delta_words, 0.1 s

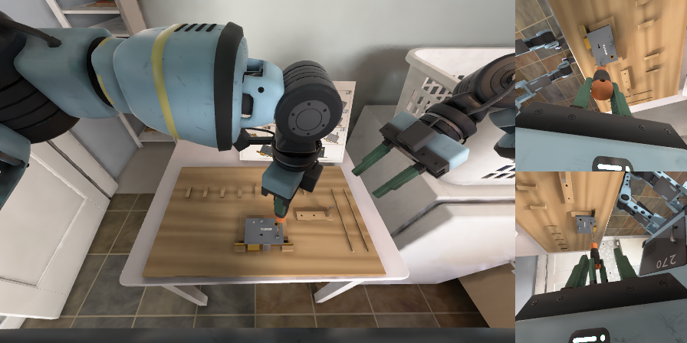R 212 270 220, -63 74 -23, 35 0 -94, 46. L 54 311 201, 0 100 1, 52 -1 85, 32. Base. Head 0 48. Camera 1276, 0 74 67, 100 0 0

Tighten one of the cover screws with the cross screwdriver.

R right 0 L down 3 ccw 6 close 13 B500500500 E500500
